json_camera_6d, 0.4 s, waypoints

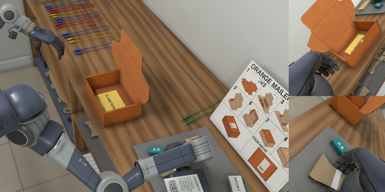R 102 254 1393, -4 75 65, -43 -60 67, 47, tips 15 16 124, 21 77 125, 4 79 125, -13 79 122, -27 80 110. L -388 -164 1608, 10 75 65, -99 8 6, 57, tips 15 -10 124, 21 -83 125, 4 -82 125, -12 -84 122, -27 -85 109. Base. Camera 1925, 4 -76 -65
{"right": {"position": [0.102, 0.254, 1.393], "rotation": [-0.901, 0.254, -0.351, -0.431, -0.605, 0.670], "gripper": 0.047, "thumb": [0.015, 0.016, 0.124], "index": [0.021, 0.077, 0.125], "middle": [0.004, 0.079, 0.125], "ring": [-0.013, 0.079, 0.122], "little": [-0.027, 0.080, 0.110]}, "left": {"position": [-0.388, -0.164, 1.608], "rotation": [0.009, 0.656, -0.755, -0.995, 0.082, 0.059], "gripper": 0.057, "thumb": [0.015, -0.010, 0.124], "index": [0.021, -0.083, 0.125], "middle": [0.004, -0.082, 0.125], "ring": [-0.012, -0.084, 0.122], "little": [-0.027, -0.085, 0.109]}, "base": [0.000, 0.000, 0.000]}

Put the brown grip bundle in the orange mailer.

{"right": {"position": [0.102, 0.255, 1.393], "rotation": [-0.898, 0.256, -0.359, -0.438, -0.605, 0.665], "gripper": 0.026, "thumb": [0.015, 0.020, 0.124], "index": [0.021, 0.072, 0.125], "middle": [0.004, 0.067, 0.125], "ring": [-0.013, 0.072, 0.121], "little": [-0.027, 0.066, 0.109]}, "left": {"position": [-0.388, -0.164, 1.608], "rotation": [0.006, 0.656, -0.754, -0.995, 0.079, 0.061], "gripper": 0.057, "thumb": [0.015, -0.010, 0.124], "index": [0.021, -0.083, 0.125], "middle": [0.004, -0.082, 0.125], "ring": [-0.012, -0.084, 0.122], "little": [-0.027, -0.085, 0.109]}, "base": [0.000, 0.000, 0.000]}
